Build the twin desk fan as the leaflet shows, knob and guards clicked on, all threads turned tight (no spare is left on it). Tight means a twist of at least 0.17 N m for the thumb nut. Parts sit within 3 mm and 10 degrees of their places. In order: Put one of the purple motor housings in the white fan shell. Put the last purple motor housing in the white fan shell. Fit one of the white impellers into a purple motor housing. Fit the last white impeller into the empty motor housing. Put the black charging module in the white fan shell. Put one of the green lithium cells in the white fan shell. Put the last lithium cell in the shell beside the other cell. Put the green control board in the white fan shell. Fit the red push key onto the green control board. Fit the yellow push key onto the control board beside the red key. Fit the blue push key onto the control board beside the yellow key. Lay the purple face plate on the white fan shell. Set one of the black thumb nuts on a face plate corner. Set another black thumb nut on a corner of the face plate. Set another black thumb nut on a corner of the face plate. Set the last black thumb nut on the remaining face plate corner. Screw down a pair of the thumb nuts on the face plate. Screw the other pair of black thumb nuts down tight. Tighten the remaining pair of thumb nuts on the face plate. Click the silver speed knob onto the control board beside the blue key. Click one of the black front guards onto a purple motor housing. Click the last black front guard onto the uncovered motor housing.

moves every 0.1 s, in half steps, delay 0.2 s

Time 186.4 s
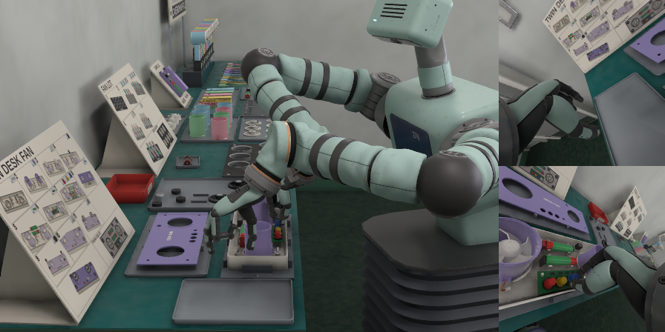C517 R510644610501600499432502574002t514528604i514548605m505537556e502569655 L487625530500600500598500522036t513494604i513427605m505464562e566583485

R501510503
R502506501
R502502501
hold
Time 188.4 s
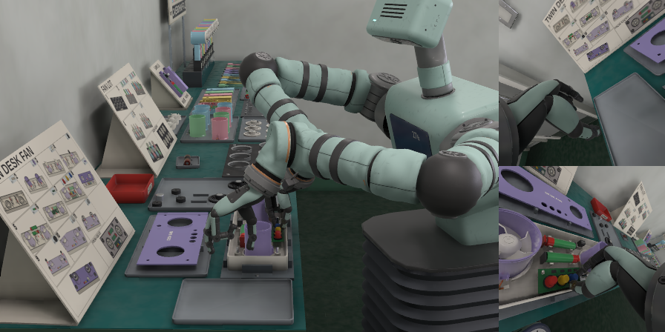C517 R510647611503600498433503574005t514526603i513550605m505537556e502571656 L487625530500600500598500522036t513494604i513427605m505464562e566583485

Rt498495501
R503490504
R503476504t498494501i499505501
R504456502t498495501
R504434502t500502500m500500502
R502430501t500504500i500499500
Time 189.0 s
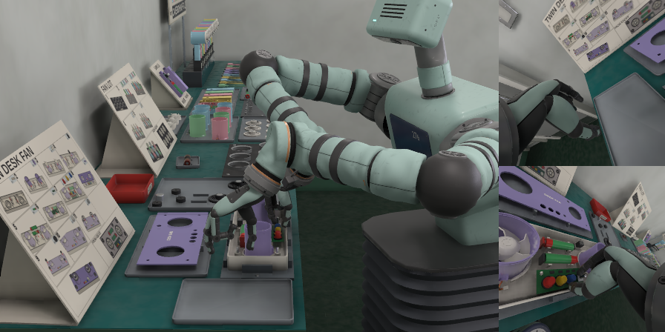C517 R510645611503600498433503574011t513522604i513554606m505537556e502569656 L487625530500600500598500522036t513494604i513427605m505464562e566583485

R501446503
R501468503t500502500m500500502
hold
Rm500500502
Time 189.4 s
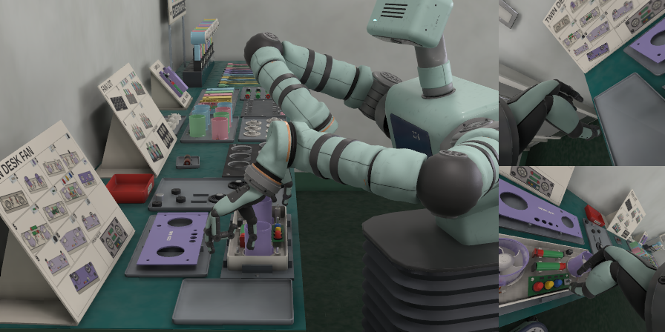C517 R511631611503600498432503574009t512524604i513555606m505537558e506559659 L487625530500600500598500522036t513494604i513427605m505464562e566583485

Rm500500502
R502496501m500500502
Rm500500502 B499501496
Rm500500502 B497504482
